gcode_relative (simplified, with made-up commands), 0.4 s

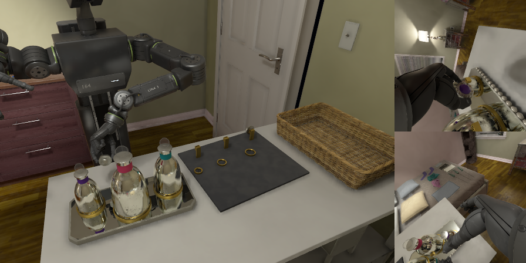R 443 -268 376, 55 57 -61, 44 -82 -37, 81, tips 13 -10 103, 18 89 104, 3 90 105, -11 90 102, -24 88 86. L 468 -91 131, 59 -9 -80, 15 99 0, 23, tips 13 -15 104, 13 -63 105, 5 -38 53, -8 -36 47, -18 -35 43. Base. Camera 1203 -150 673, -73 41 -55, 49 87 0

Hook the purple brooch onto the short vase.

T1 G91 G1 X0.0 Y-0.3 Z-0.1
T2 G91 G1 X-0.4 Y-45.9 Z-7.4 A0.0 B0.0 C0.0 S8.0
